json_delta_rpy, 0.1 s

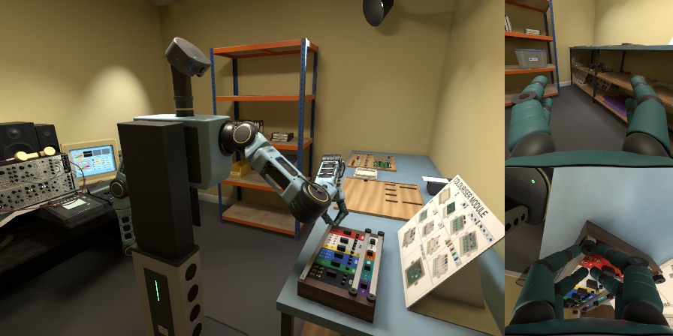R 259 -490 929, -23 -13 -96, 47 -88 0, 18, tips 18 -17 131, 19 17 131, -19 9 128, -19 -8 128. L 205 260 733, 83 -54 10, -55 -83 4, 112, tips 19 66 131, 19 -66 131, -19 -66 131, -19 66 131. Base. Camera -649 -614 1401, 85 43 -28, 45 -89 -2

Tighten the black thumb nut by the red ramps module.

{"right": {"position": {"x": 0.9, "y": -1.0, "z": 0.0}, "rotation": {"roll": 0.0, "pitch": 0.1, "yaw": 3.8}, "grip": 0.19}}
